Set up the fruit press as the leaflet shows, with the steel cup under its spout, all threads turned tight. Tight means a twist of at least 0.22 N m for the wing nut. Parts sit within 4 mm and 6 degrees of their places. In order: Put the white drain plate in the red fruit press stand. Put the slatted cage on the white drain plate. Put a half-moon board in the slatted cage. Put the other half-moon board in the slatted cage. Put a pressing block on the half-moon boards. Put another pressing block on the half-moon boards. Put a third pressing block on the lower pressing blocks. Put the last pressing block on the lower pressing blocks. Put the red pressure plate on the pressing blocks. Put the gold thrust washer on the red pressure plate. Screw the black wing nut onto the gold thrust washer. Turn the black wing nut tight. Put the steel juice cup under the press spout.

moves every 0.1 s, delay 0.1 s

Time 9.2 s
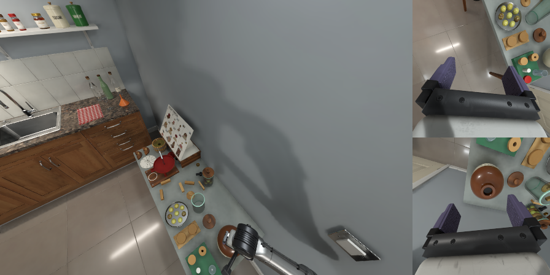C547 R535691274500600500414500552094e603661231 L422698248497576565600500505094e365611194 E483546

B567526453
B568530451
B568532451
B568535450
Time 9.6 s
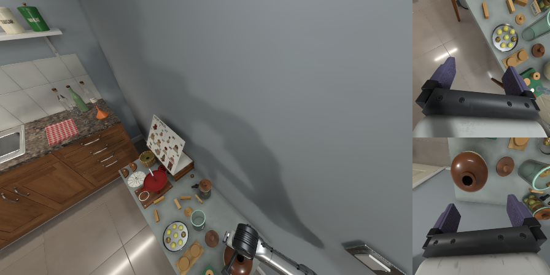C546 R526686276500600500414500551094e593655235 L414693249497576564600500505094e354606201 E483546

B568538450
B568541449
B567544449
B565546448
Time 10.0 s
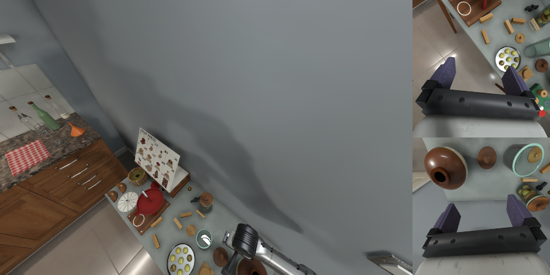C546 R529690274500600500414500550094e595660234 L416698247496576564600500506094e356610198 E483546

B563548449
B560551449
B558553449
B556553450
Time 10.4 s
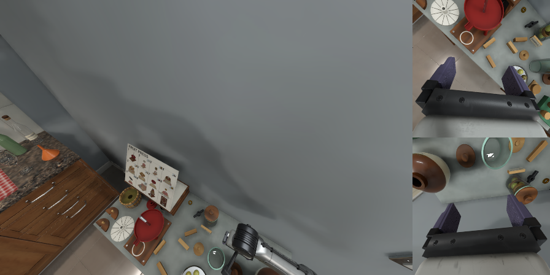C546 R529691272500600500414500551094e595661231 L417698245496576564600500506094e356611195 E483546

B553554451
B549555452
B545555452
B542555453
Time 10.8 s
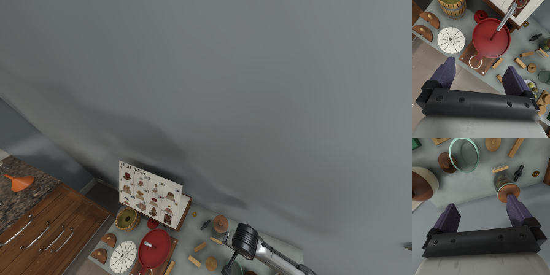C546 R531688273500600500413500550094e597657231 L419695245496576564600500507094e359608194 E483546

B539554455
B536553457
B532552458
B529550459
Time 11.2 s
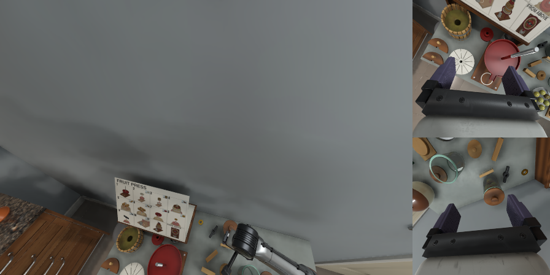C546 R529689270500600500414500551094e596659227 L417697243496576564600500506094e357609191 E483546

B526547461
B523545463
B520543465
B518541467
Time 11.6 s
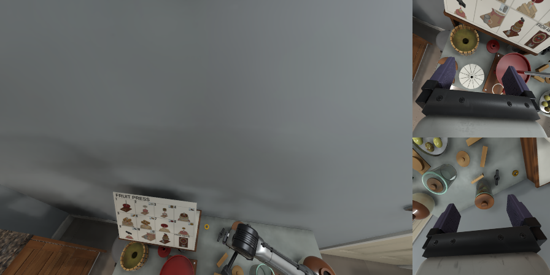C546 R530691268500600500414500550094e596660226 L417698241496576564600500506094e358611189 E483546

B515538470
B513534472
B511531475
B510528477
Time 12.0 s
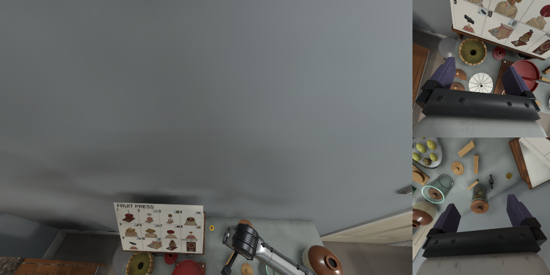C546 R530689267500600500413500549094e598658226 L418696239495576564600500507094e360609186 E483546

B508525479
B506522482
B505518485
B504515488
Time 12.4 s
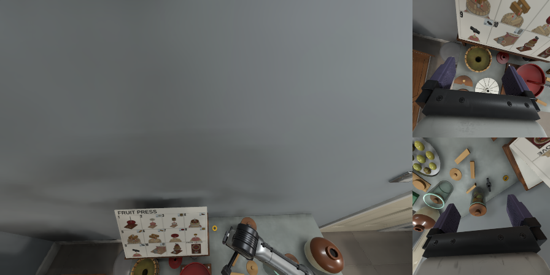C546 R532689268500600500412500548094e601659228 L421696237494576564600500509094e365609181 E483546

B503511490
B502508493
B501505496
hold
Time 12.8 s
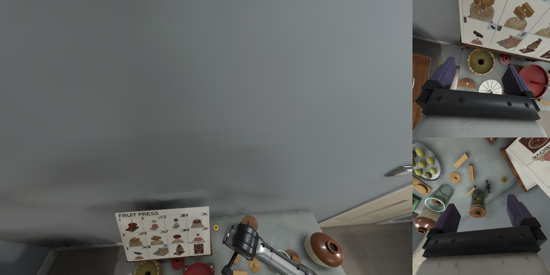C546 R533688268500600500412500547094e603658229 L421696237494576564600500510094e366609181 E483546

hold
hold
hold
hold
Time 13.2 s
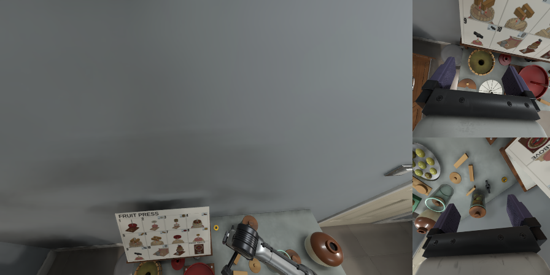C546 R533689269500600500412500547094e604659231 L422697237494576564599500510094e368609181 E483546

hold
hold
E512510
E539531
E571557
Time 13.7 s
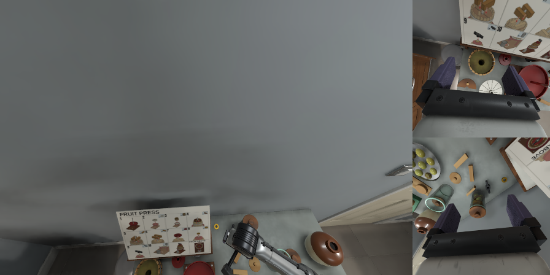C546 R533689269500600500412500547094e604659230 L422696238494576564600500510094e367609182 E485548

E594576
E597579
E578563
hold
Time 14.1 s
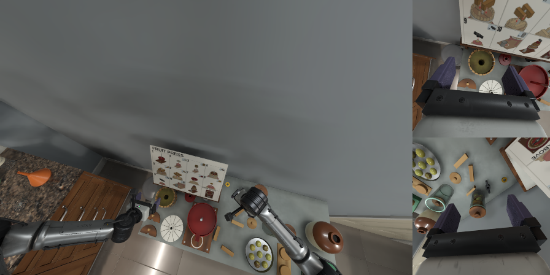C561 R545686258500600500433500574094e598655198 L429693266516576563597500476094e359606231 E507565

hold
hold
hold
hold
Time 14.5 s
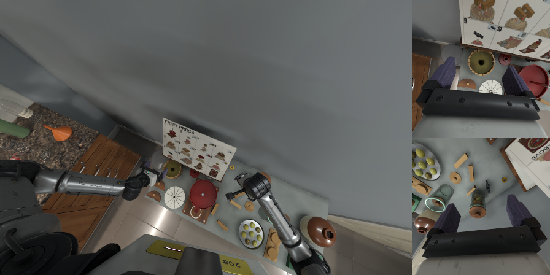C568 R542681255500600500445500584094e585650188 L429688281525576559592500461094e354601258 E511569

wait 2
R500500500500497500500
R500500500500494500500
R500500500500493500500
R500500500500490500500
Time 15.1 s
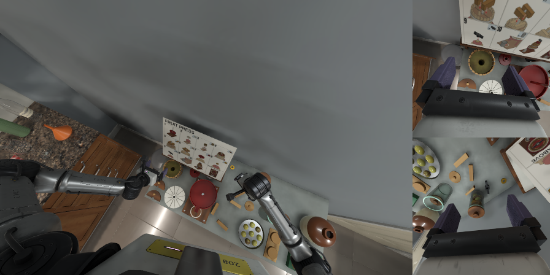C568 R542681255500600500440500580094e586650188 L429688281526576559592500461094e355601258 E511569

R500500500500475500500
R500500500500459500500
R501500501500451500500
R501500500500450500500
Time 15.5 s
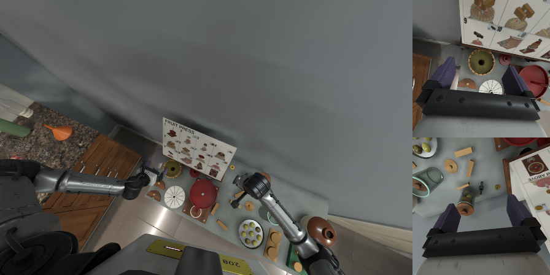C568 R542681255500600500406500533094e595646194 L430688281526576559592500461094e355601258 E511569

R500500500500450500500
R500499500500449500500
R500499500500449500500
R500500500499449500500
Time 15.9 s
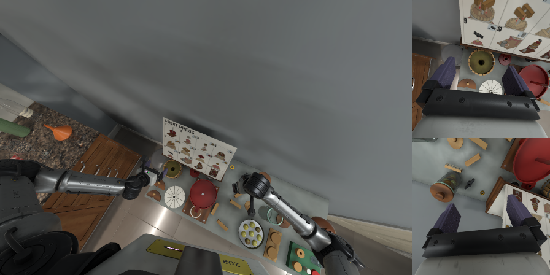C568 R542681255500600501404500470094e605639203 L429688281526576559592500461094e355601258 E511569

R500500500499449500500
R500500501500450500500
R500500500500450501500
R500500499500450500500
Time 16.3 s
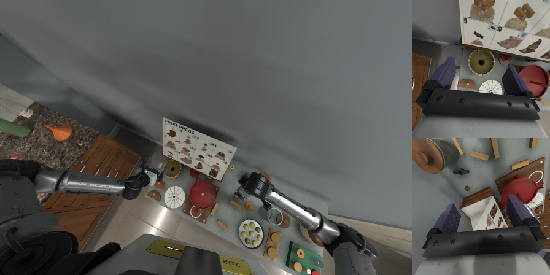C568 R542681255500600500448500414094e610632211 L429688281526576559592500461094e355601258 E511569

R500500500500449500500
R500500500500449500500
R500500500500449500500
R500500500500449500500
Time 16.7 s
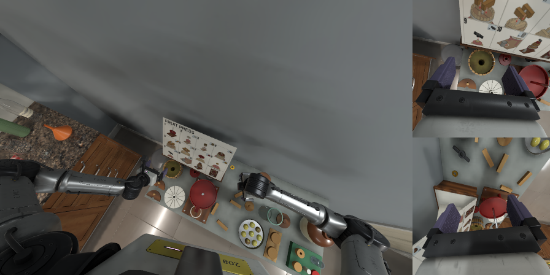C568 R542681255500600500519500402094e614627218 L429688281526576559592500461094e355601258 E511569

R500500500500449500500
R501500500500452500500
R502502496501467498500
R504504491504482496500
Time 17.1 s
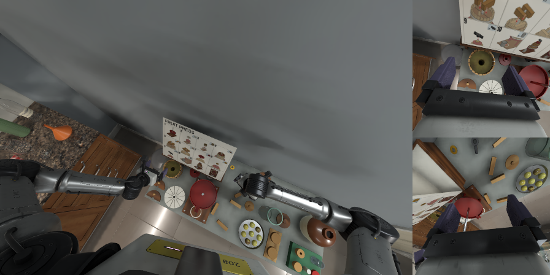C568 R543681255501600501573500432094e617622223 L430688281526576559592500461094e355601258 E511569

R506508484507488494500
R509510480509487493500
R509511479510486493500
R509511479511486493500
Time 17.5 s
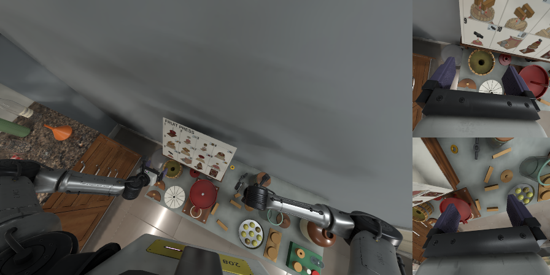C568 R546685248509599514585500447094e618622218 L430688281526576559592500461094e355601258 E511569

R509511479512486494500
R509510478512485494500
R508510479512485495500
R508511479513485496500
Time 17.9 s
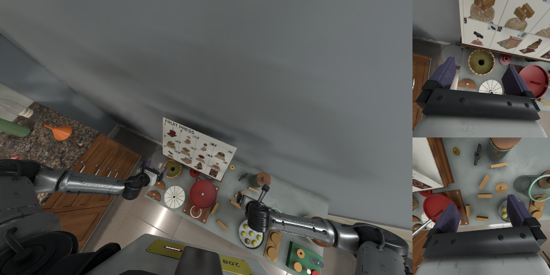C568 R549689239512594533594500466094e621621210 L429688281526576559592500461094e355601258 E511569

R508511479513485497500
R508510479513485497500
R507510480513486498500
R507510480513486498500
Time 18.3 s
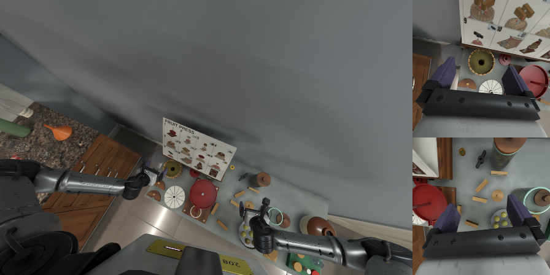C568 R552694230507585551599500487094e623619201 L429688281526576559592500461094e355601258 E511569

R506508482511488499500e504495488
R504506486508490500500
R502504492506494500500
R502503494504496500500
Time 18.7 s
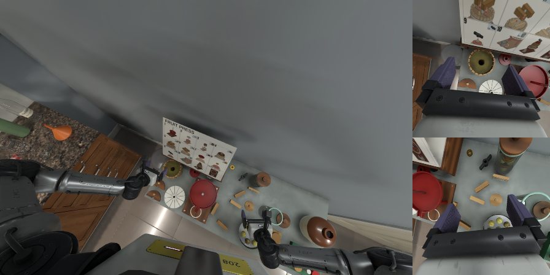C568 R554696224499578562600500501094e624618197 L430688281526576559592500461094e355601258 E511569

R501502496502498500500
R501501499501499500500
R500500500
hold
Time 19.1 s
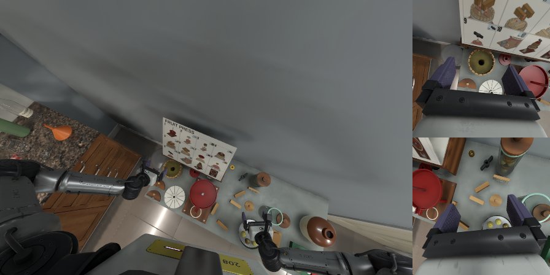C568 R554697223498577564600500504094e625618196 L429688281525576559592500461094e355601258 E511569

hold
R501500500
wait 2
L502508492502500499460
L504518483504501498460
L507530472505501498460
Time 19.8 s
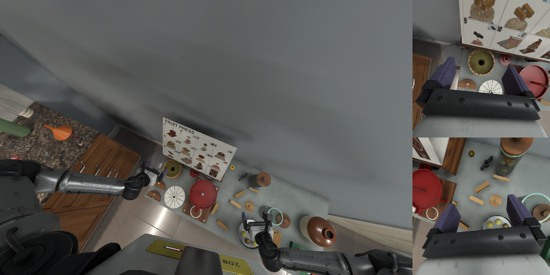C568 R555697223498577564600500503094e625617196 L430690279526575561592500461094e356604257 E511569

L509536467507501497500
L510539463508501497460
L510540461508502497468
L510540461508502496500e525540483
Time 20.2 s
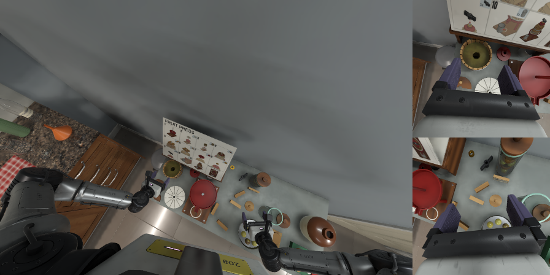C568 R555697223498577564600500503094e625617196 L434705266530567567591500459066e363620251 E511569

L510540461508502496500e528540481
L510540462508501496500e530539477
L509539463507501497500e531536474
L508533468506501497500e529530476
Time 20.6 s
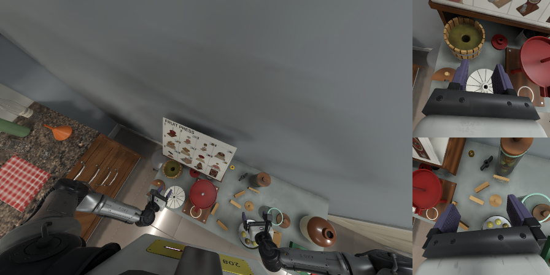C568 R555697223498577564600500503094e625617196 L438722250536557574590500457048e375636242 E511569

L507526474505501498500
L504518483503501499500
L502512489502501499500
L501507495
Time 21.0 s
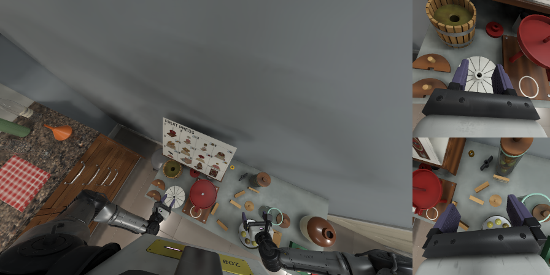C568 R555697223498577564600500503094e625617196 L440732240539551577589500455048e383644235 E511569

L501504496
hold
L500501499
hold
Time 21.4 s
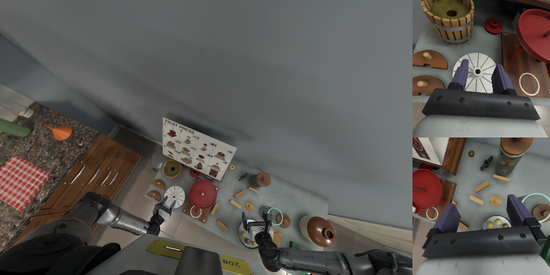C568 R555697223498577564600500503094e625617196 L440733239539550577589500455048e384645234 E511569

hold
hold
L501509504
L502518507501499500500
L504525509
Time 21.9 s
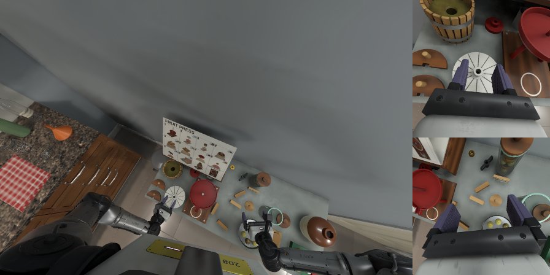C568 R555697223498577564600500503094e625617196 L441737240539550578589500455048e387646234 E511569

L505527508500500500500
L503525507
L502519505
L501511502
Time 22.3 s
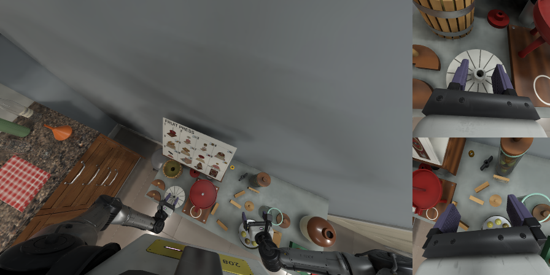C568 R555697223498577564600500503094e625617196 L442747243539550578589500455048e396651231 E511569

hold
L499500500
L499499500500500500460
L500500500500500500460
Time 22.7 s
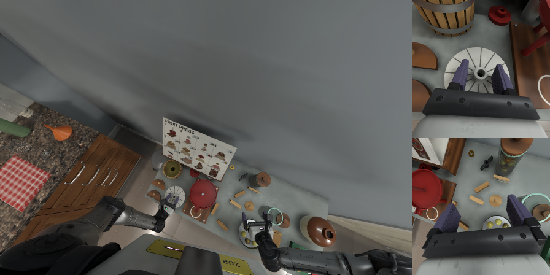C568 R555697223498577564600500503094e625617196 L442748243539550578589500455048e397651231 E511569

L500500500500500500460
L500500500500500500460
L500500500500500500463
hold
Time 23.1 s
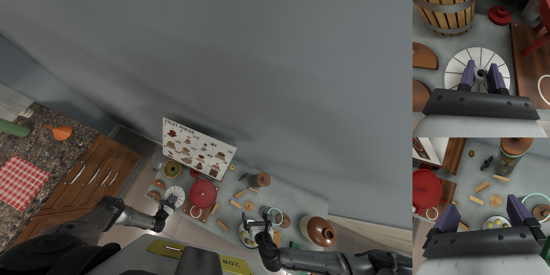C568 R555697223498577564600500503094e625617196 L442748243539550578589500455024e397651231 E511569

hold
hold
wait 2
L500489500
L500476500
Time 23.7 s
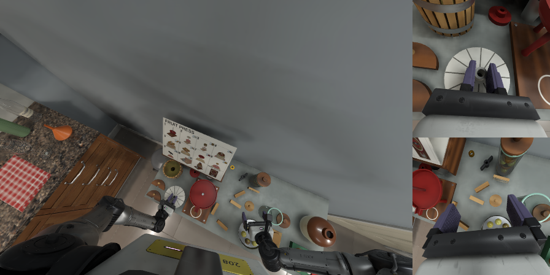C568 R555697223498577564600500503094e625617196 L443746243539550578589500455023e395651231 E511569

L500464501e471484516
L502456500e470481517
R500500500 L507450500500501500500
L510448501
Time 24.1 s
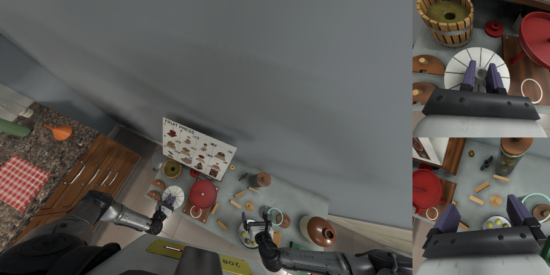C568 R555697223498577564600500503094e625617196 L444729243539551577589500455023e383643238 E511569

L512447502501502500500
L513446502e480482511
L514446502501502499500
L514446502
